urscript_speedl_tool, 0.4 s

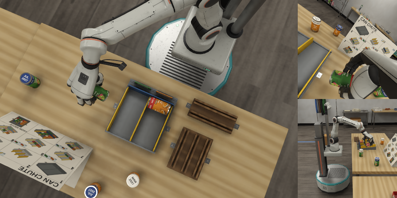R -222 1087 213, 1 100 5, -50 5 -87, 47, tips 21 30 176, 34 98 178, 9 99 177, -14 61 80, -31 60 72. Base. Camera 1220, 1 99 16, 100 -1 0

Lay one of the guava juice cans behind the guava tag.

speedl(in_tool([0.192, -0.054, 0.000, -0.04, 0.69, -0.17]), a=5)
rq_move(195)
set_thumb([0.000, 0.000, 0.000])
set_index([0.000, 0.000, 0.000])
set_middle([0.000, 0.000, 0.000])
set_ring([0.000, 0.000, 0.000])
set_little([0.000, 0.000, 0.000])
set_base([0.000, 0.000, 0.000])
